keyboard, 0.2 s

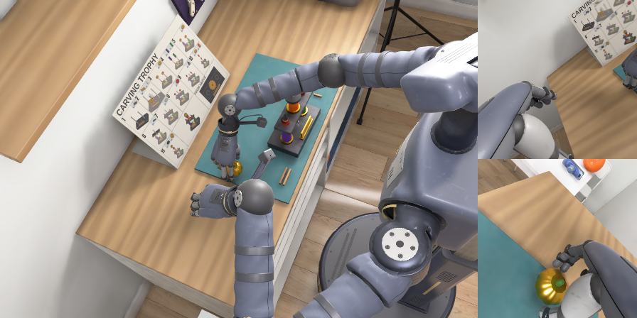R -187 1264 621, 0 100 0, -29 0 -96, 61, tips 15 9 124, 24 85 125, 6 85 125, -10 40 66, -21 39 59. L -161 952 361, 0 100 0, 91 0 -41, 96, tips 15 12 123, 21 -106 124, 4 -106 125, -13 -107 122, -28 -104 102. Base. Camera 2114, -12 88 45, 99 13 0

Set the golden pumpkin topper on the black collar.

R> f3 x2 thumb 0 -7 0 index 0 6 0 middle 0 6 0
